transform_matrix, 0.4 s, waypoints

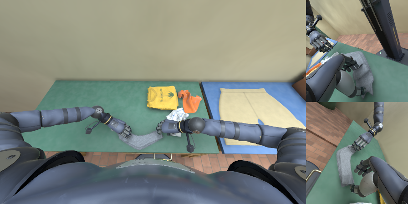R 288 -56 902, 2 13 -99, 14 98 14, 35, tips 15 22 125, 21 71 125, 4 71 125, -13 73 122, -28 74 109. L 288 214 840, -6 -13 -99, 40 91 -15, 59, tips 15 -10 124, 21 -84 125, 4 -84 125, -13 -85 122, -28 -87 109. Base. Head 3 58. Camera 119 4 1528, 53 3 -85, 5 -100 0
right matrix: -0.990 0.139 0.020 0.288 0.140 0.981 0.135 -0.056 -0.001 0.136 -0.991 0.902; gripper: 0.035; thumb: 0.015 0.022 0.125; index: 0.021 0.071 0.125; middle: 0.004 0.071 0.125; ring: -0.013 0.073 0.122; little: -0.028 0.074 0.109
left matrix: -0.915 0.399 -0.064 0.288 0.404 0.905 -0.133 0.214 0.005 -0.148 -0.989 0.840; gripper: 0.059; thumb: 0.015 -0.010 0.124; index: 0.021 -0.084 0.125; middle: 0.004 -0.084 0.125; ring: -0.013 -0.085 0.122; little: -0.028 -0.087 0.109
base: 0.000 0.000 0.000
head: 0.052 1.014

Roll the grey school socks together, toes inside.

right thumb: 0.015 0.021 0.125; index: 0.021 0.072 0.125
left matrix: -0.912 0.409 -0.043 0.287 0.411 0.907 -0.093 0.214 0.001 -0.102 -0.995 0.819; gripper: 0.060; thumb: 0.015 -0.009 0.124; little: -0.028 -0.087 0.110
base: 0.000 0.000 -0.001
head: 0.049 1.014
